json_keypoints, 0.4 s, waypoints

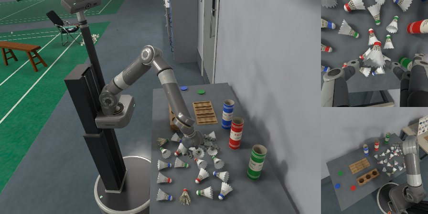R 600 -245 201, 25 16 -96, 90 34 29, 56, tips 0 -43 176, 30 112 168, 0 36 178, -30 106 170. Base. Camera 580 -1068 1133, -16 79 -59, 99 12 -9
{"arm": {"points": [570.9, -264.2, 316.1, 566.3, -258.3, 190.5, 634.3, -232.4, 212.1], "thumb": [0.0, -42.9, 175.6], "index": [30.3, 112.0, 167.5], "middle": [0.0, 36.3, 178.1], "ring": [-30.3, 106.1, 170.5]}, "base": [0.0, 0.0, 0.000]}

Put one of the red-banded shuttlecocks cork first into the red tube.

{"arm": {"points": [647.8, -134.7, 387.2, 668.0, -167.6, 269.5, 716.8, -133.3, 284.3], "thumb": [0.0, -38.4, 175.0], "index": [30.3, 114.3, 166.3], "middle": [0.0, 30.4, 177.2], "ring": [-30.3, 105.8, 170.7]}, "base": [0.2, 0.0, 0.000]}
